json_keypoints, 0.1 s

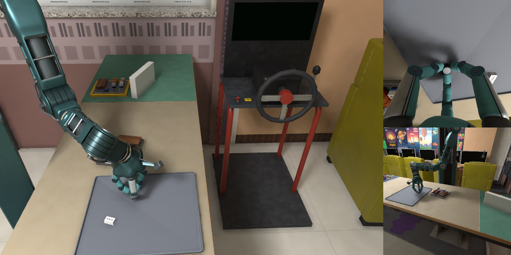R 170 -364 821, 0 0 -100, -98 -21 0, 16, tips 0 -17 152, 14 8 153, -13 8 152. Base. Camera -61 -949 1495, 50 64 -58, 79 -62 1
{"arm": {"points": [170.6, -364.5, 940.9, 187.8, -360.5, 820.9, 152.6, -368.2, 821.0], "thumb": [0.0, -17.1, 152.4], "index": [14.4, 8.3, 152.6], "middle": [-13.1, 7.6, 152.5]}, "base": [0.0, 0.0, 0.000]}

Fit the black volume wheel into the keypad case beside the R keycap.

{"arm": {"points": [170.9, -364.1, 941.9, 180.8, -361.7, 821.8, 160.1, -366.2, 821.9], "thumb": [0.0, -13.4, 150.7], "index": [8.9, 5.6, 150.2], "middle": [-7.8, 4.0, 149.6]}, "base": [-0.1, 0.1, 0.000]}
